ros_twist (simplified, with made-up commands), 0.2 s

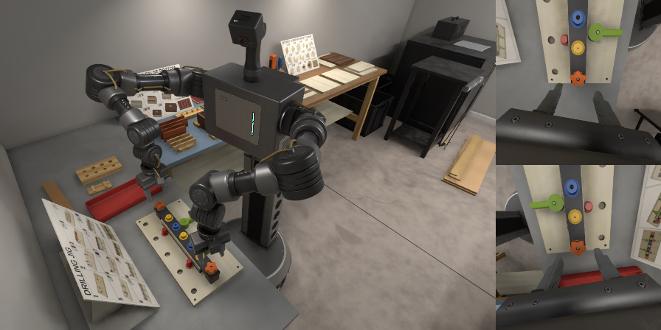R 443 -140 148, 0 0 -100, 100 -6 0, 58. L 512 213 154, 0 0 -100, -91 42 0, 58. Base. Camera 865 589 948, -63 -45 -63, -61 79 4

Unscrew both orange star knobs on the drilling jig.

right_twist: {linear: {x: -0.004, y: -0.009, z: -0.119}, angular: {x: 0.00, y: 0.00, z: 1.25}}
right_gripper: {position: 0.058}
left_twist: {linear: {x: -0.001, y: -0.007, z: -0.058}, angular: {x: 0.00, y: 0.00, z: -1.88}}
left_gripper: {position: 0.058}
cmd_vel: {linear: {x: 0.000, y: 0.000}, angular: {z: 0.00}}
